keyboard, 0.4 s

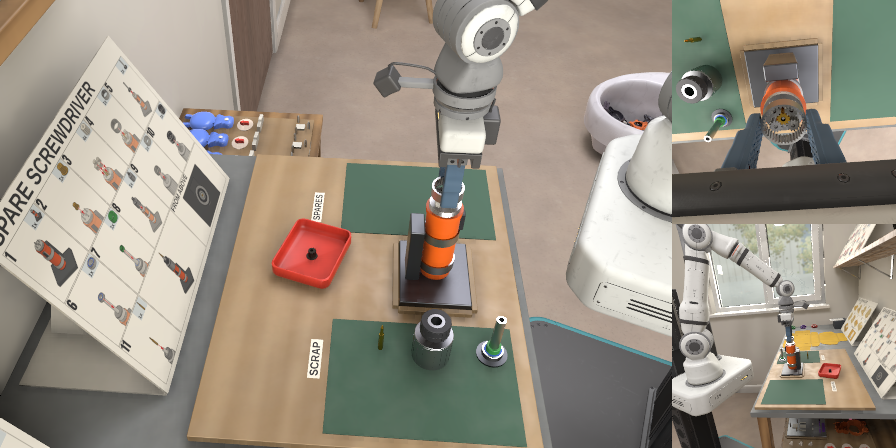R 147 542 632, 1 100 0, 7 0 100, 40. Camera 734, 1 70 72, 100 -1 0

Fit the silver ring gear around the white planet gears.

> f5 x10
